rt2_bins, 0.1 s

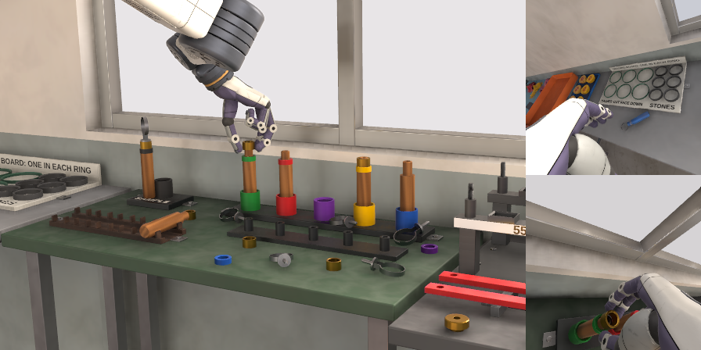R 557 -589 937, -1 0 -100, 17 -98 0, 24, tips 15 28 124, 24 69 125, 6 66 124, -10 43 56, -22 42 51. L 610 -5 1147, 0 0 -100, -100 0 0, 96, tips 15 12 123, 21 -106 124, 4 -106 125, -13 -107 122, -28 -104 102. Base. Camera -955 -277 1220, 95 -21 -22, -23 -97 -3

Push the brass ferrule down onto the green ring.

0 128 128 128 128 128 128 186 128 128 128 128 128 128 128 128 129 128 128 128 129 126 129 128 128 128 128 128 128 0 128 128 128 128 128 128 128 128 128 128 128 128 128 128 128 128 128 128
